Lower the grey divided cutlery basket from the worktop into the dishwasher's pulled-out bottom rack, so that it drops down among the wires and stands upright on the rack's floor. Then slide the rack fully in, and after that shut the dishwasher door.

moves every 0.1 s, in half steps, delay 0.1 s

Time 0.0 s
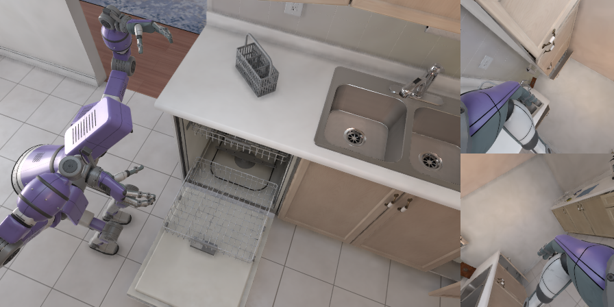C558 R446744375585535540543500410096t515488623i521606624m504606625r487607622e349746323 L441717506547527416412521457096t515512623i521394624m504394625r487393622e390785549

hold
R498494500e492492505 L498496500
R496482500e479474512 L496484500e494484503
R494466503e470452519 L494468503e490468503
R496452502500500498500e468440521 L494452503500500498500e486454503
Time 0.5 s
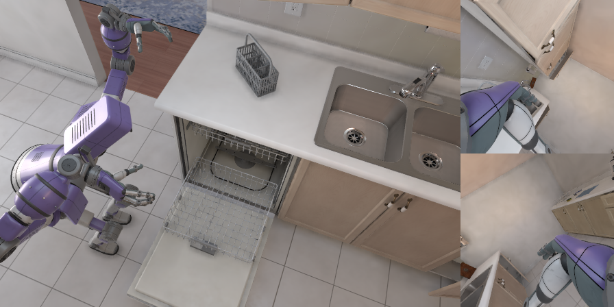C558 R445741375585535540543500410096t515488623i521606624m504606625r487607622e347744324 L441715507547527416412521458096t515512623i521394624m504394625r487393622e390783549

R498444500e470436523 L498444500e482446502
R500448498e476440520 L500448500e482446504
R500454500e481442516 L500454500e486452503
R500460500e485446513 L500460500e492460503
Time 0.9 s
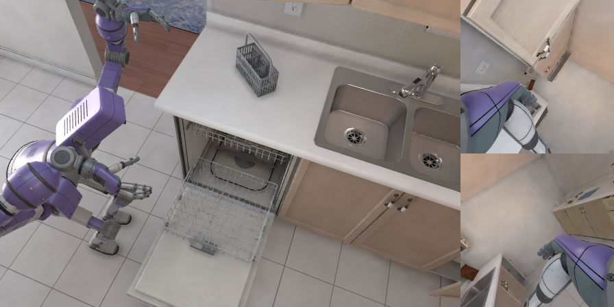C558 R445730376585534540543500410096t515488623i521606624m504606625r487607622e341731329 L440704507547526416412522458096t515512623i521394624m504394625r487393622e386772549

R502458500e485446513 L502458500e490456503
R502462500e489450511 L502462500e490458503
R502460500e489450511 L502460500e490458503
R502460500e489450513 L502460500e492458503
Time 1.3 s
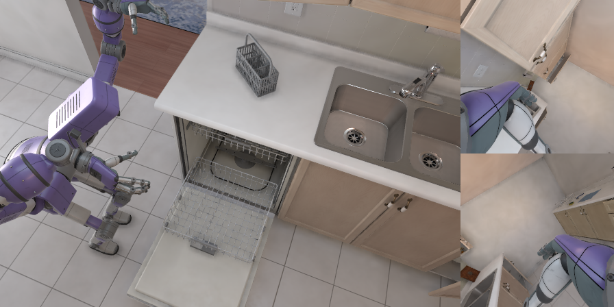C558 R445721376585534540543500410096t515488623i521606624m504606625r487607622e338720331 L440695507547526416412522458096t515512623i521394624m504394625r487393622e384763550

R502462500e489450513 L504460500e492458503
R502468498e489452513 L504466498e494462503
R504478498500500502500e491456511 L504478498500500502500e500474502
Re495474509 L504492500
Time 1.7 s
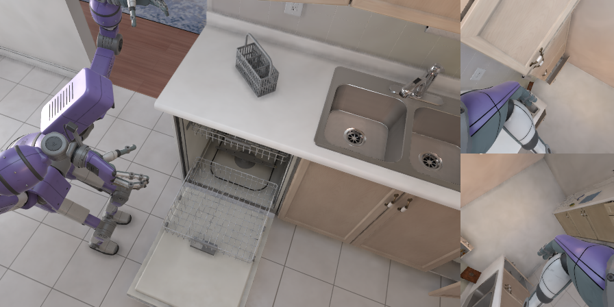C558 R445713375585535540543500410096t515488623i521606624m504606625r487607622e335707335 L441687506547527416412522458096t515512623i521394624m504394625r487393622e382753551

hold
R500500500
hold
hold
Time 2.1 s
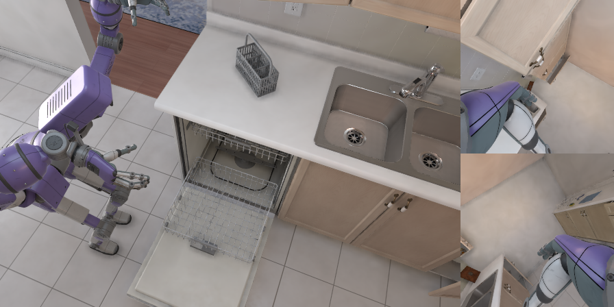C558 R446713375585535540543500410096t515488623i521606624m504606625r487607622e335706335 L441687506547527416412521458096t515512623i521394624m504394625r487393622e383753551

L508504501502500498500t500497501i500503501m500503500r500503500
L520514500506498495500t500492501i500508501m500509500r500509500
L536526501511498491500t500488501i500511501m500512500r500512500
L549538504519496486500t500488500i500512500m500512500r500512500
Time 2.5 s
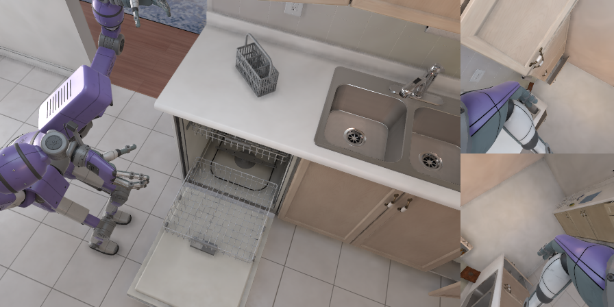C558 R446713375585535540543500410096t515488623i521606624m504606625r487607622e335706335 L444689507548528417413525458091t515506624i521401626m504400625r488399622e384754551

L565552508524494482500t500489500i500511500m500512500r500512500
L577564511530492477500i500506500m500507500r500506500
L584572514535488471500t500489500i500505500r500506500
L586574520541484466500t500497500i500501500m500502500r500502500
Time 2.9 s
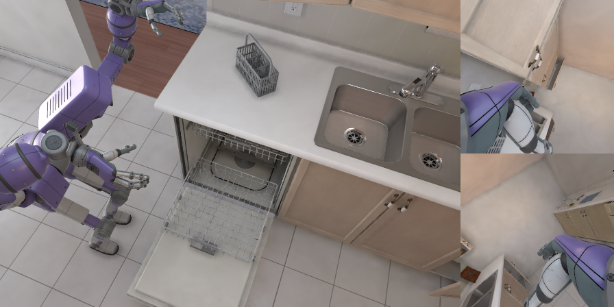C558 R446713375585535540543500410096t515488623i521606624m504606625r487607622e335706335 L459701509557536426420545460066t515494624i521413626m504413625r488412622e392765550

L583568528545478464500t500497500i500502500r500504500
L584562536547472463500t501485498i500510499m500507499
L584554544547468465500t499500500i500502500m500502500
L585548550549464469500t500495500i500504500m500503500
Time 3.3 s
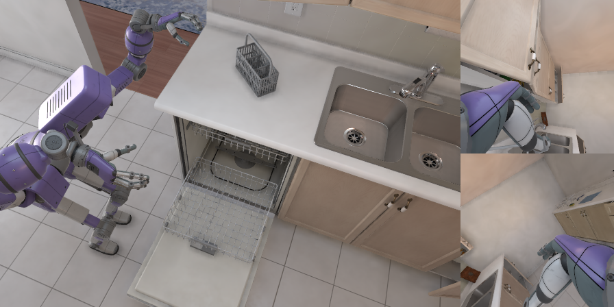C558 R446713375585535540543500410096t515488623i521606624m504606625r487607622e335706335 L478715517577539450442575469050t516483624i521419625m504417625r488416622e403784544

L588538556548460475500t499508500i500497500m500499500
L594530560545456482500t500505500
L598524559539456492500m500499500
L602522557534458503500e522460500
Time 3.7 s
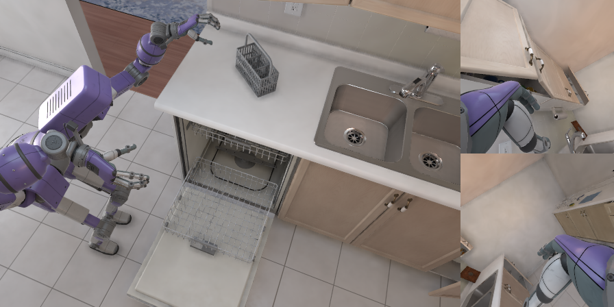C558 R446713375585535540543500410096t515488623i521606624m504606625r487607622e335706335 L497723530592537489462591484057t515489624i521417625m504417625r488416622e404791541

L601524551523462514500e539452490
L603528547514462523500e563456470
L598534537503466530500e585466446
L593538524495470535500e590466431
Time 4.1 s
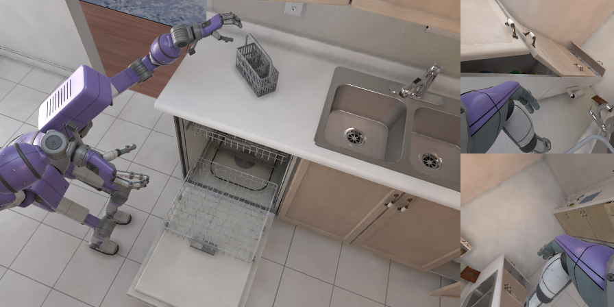C558 R446713375585535540543500410096t515488623i521606624m504606625r487607622e335706335 L519729542586548520454588487058t515490624i521417625m504416625r488416622e412783539

L573536509491474535500
L554532501491478531500
L532524495490484523500
L520518496492488517500
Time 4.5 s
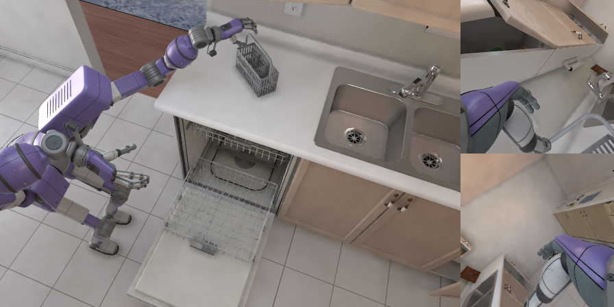C558 R446713375585535540543500410096t515488623i521606624m504606625r487607622e335706335 L532738545568567530438574474058t515490624i521417625m504416625r488416622e429776525

L508508497495494509500
hold
hold
hold
hold
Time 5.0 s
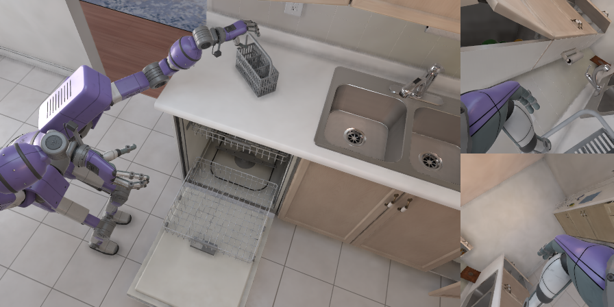C558 R446713375585535540543500410096t515488623i521606624m504606625r487607622e335706335 L534740544563572531435570469058t515490624i521417625m504416625r488416622e432773521

L504506502t500494500i500505500m500505500r500505500
L511512505498498500500
L517520506i500505500m500505500r500505500
L521524508500496500500t500496500i500505500m500505500r500505500
L525528510t500501500i500500501m500500501
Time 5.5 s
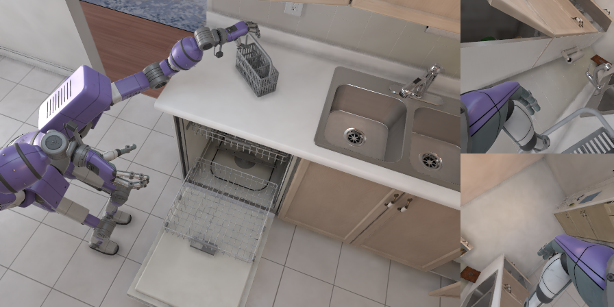C558 R446713375585535540543500410096t515488623i521606624m504606625r487607622e335706335 L536742545562572530436569468048t515484624i521422625m504421625r488421622e433773520

L529532511500496500500t500494500i500503500m500501500r500503500
L527530512t500499500i500502500m500502500
L525526512t500497500r500504500
L521522508t500491498i500506499m500504499r500506500
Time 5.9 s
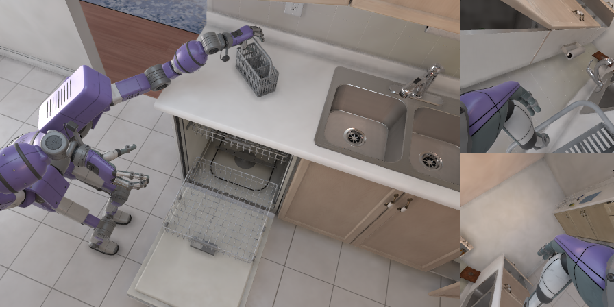C558 R446713375585535540543500410096t515488623i521606624m504606625r487607622e335706335 L542749548561572532436569466041t515481624i521425625m504424625r488425622e435773517

L515518507t500496500i500505500m500504500r500504500
L511514507t500497500i500504500m500505500r500505500
L507510505t500499501i500503501r500505500
L504504502t500497500i500504500m500505500r500505500
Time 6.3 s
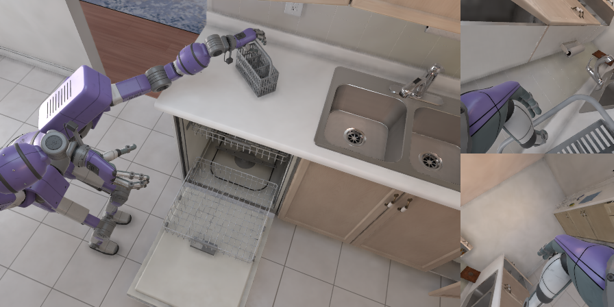C558 R446713375585535540543500410096t515488623i521606624m504606625r487607622e335706335 L545752549562572532436569466032t515476624i521430625m504429625r488430622e436773516

Lt500497500i500505500m500505500r500505500
Lt500496500i500506500m500505500r500505500
Li500505500m500505500r500505500
Lt500496500i500506500m500505500r500505500
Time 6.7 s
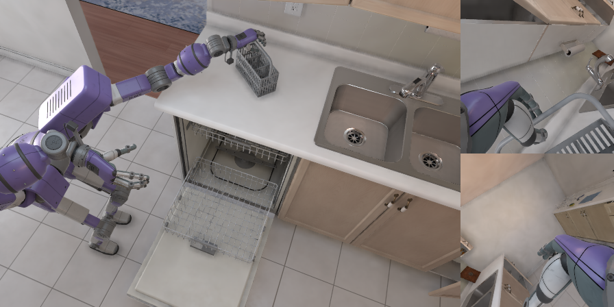C558 R446713375585535540543500410096t515488623i521606624m504606625r487607622e335706335 L545753549562572532436569466023t515473624i521436626m504434625r488437622e436773516

Lt500496500i500506500m500505500r500505500
Lt500496500i500506500m500505500r500505500
Lt500496500i500506500m500505500r500505500
Lt500496500i500506500m500505500r500501500
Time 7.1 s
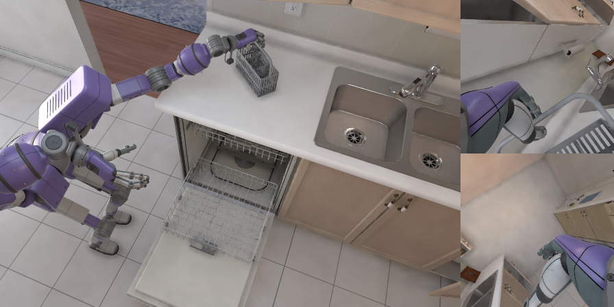C558 R446713375585535540543500410096t515488623i521606624m504606625r487607622e335706335 L545753549562572532436569466012t515468624i521443626m504441625r488443622e436773516

Lt500496500i500505500m500505500
Lt500496500m500505500
Lt499495500i500502499m500504500
Lt499497500
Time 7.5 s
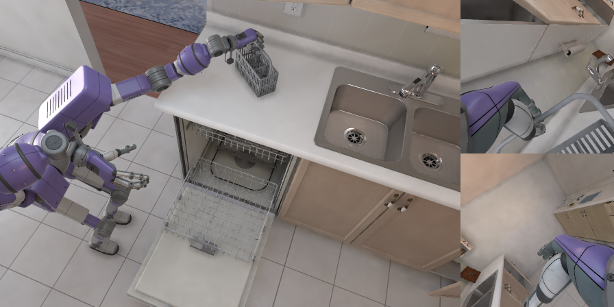C558 R446713375585535540543500410096t515488623i521606624m504606625r487607622e335706335 L545753549562572532436570466002t516464624i521447627m504447625r488444622e436773516

Lt501492497i499509497m500501499r500502499
L500500500t502484494i499513495m500503498r500503499
L500490498502500498500t503478491i499516494m500504497r500503499
L497476494i499514494
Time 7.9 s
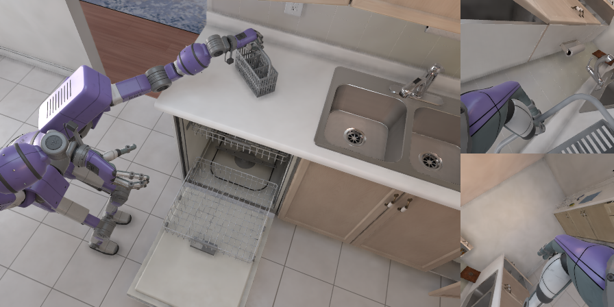C558 R446713375585535540543500410096t515488623i521606624m504606625r487607622e335706335 L545753549562572532436569466000t515463624i521449626m504450624r488446621e436772516

L496460482502504498500i497512495r500502499
L495454468500506500500i495509496
L495452448500510500500i497511495
L498458432500514500500
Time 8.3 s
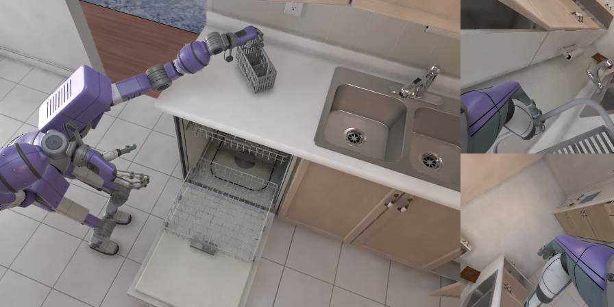C558 R446713375585535540543500410096t515488623i521606624m504606625r487607622e335706335 L545745545563571531436570468000t514461624i521450626m504452623r487447621e437769514

L500468414500518500500
L499480400500522500500
L500490390500526500500
L501498383500526500500e508514483
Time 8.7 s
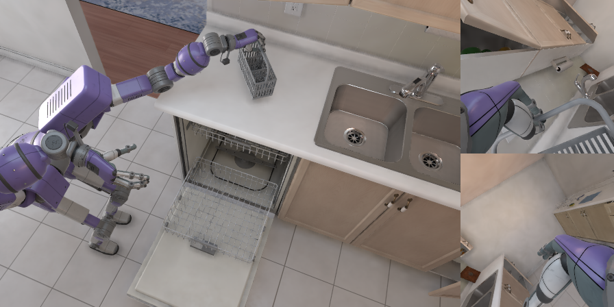C558 R446713375585535540543500410096t515488623i521606624m504606625r487607622e335706335 L545740528566571523433570476000t515461624i524451625m504452623r487447621e439770511

L501500381500526500500
L501502381500528502500
L501502381500528502500
L503500383500528500500t504481492i496513494r501502499
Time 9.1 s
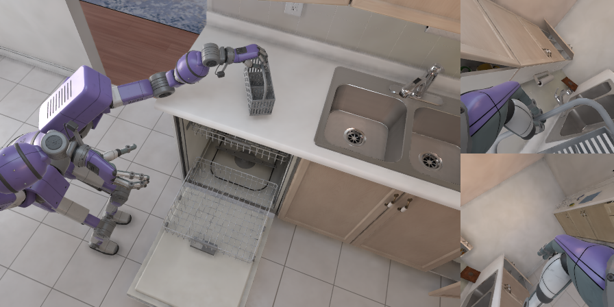C558 R446713375585535540543500410096t515488623i521606624m504606625r487607622e335706335 L546740503569571510429570490000t515461624i524451625m504452623r487447621e441773506

L503500379500528500500
L501500383500526500500
L501500383500526500500
L503500381500528500500
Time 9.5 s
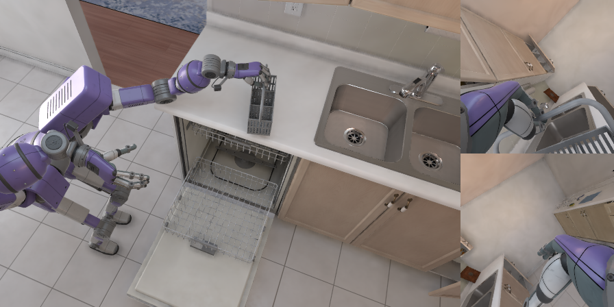C558 R446713375585535540543500410096t515488623i521606624m504606625r487607622e335706335 L547741474570572495429570506000t516461623i526453625m504452623r488447621e445774495

L503500383500528500500i493513494
L501502383500528500500e510484453
L501504383500526500500e507482451
L501508383500526500500i497514494
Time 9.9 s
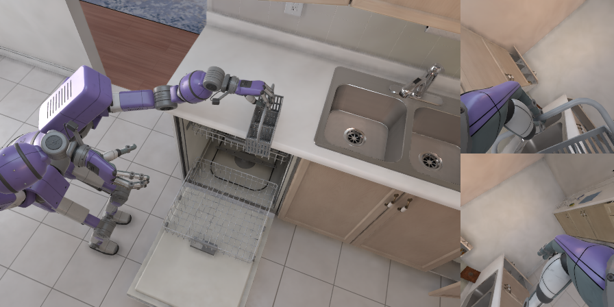C558 R446713375585535540543500410096t515488623i521606624m504606625r487607622e335706335 L548741452567572483431570518000t516461623i523451625m504452623r488448620e446772488

L502518387498522500500
L500530394498520498500t505481493i500513495
L499544400498516496500i503511496r500499501
L499556408498512496500
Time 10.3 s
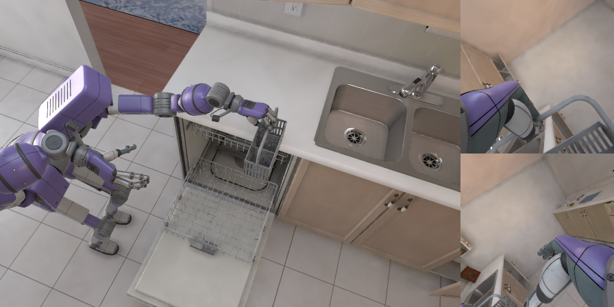C558 R446713375585535540543500410096t515488623i521606624m504606625r487607622e335706335 L548745427564571471435570529000t514461623i518450625m504452623r488449620e447770476

L498564414500508496500t504480492i497513494r500501500
L497566424500506496500
L496560436498504496500i500513495
L497548450i503510497
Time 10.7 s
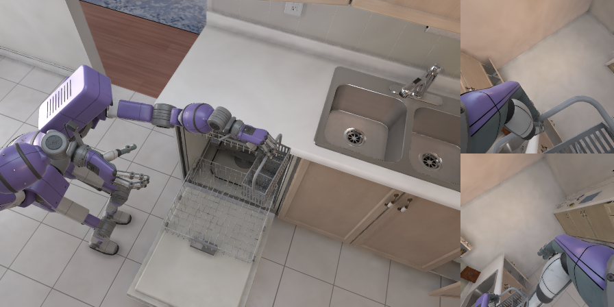C558 R446713375585535540543500410096t515488623i521606624m504606625r487607622e335706335 L548760407564569466439572533000t514462624i517450625m504452623r488448621e446779465

L498536462498502498500
L498522476i500512495
L499510490
L500500498
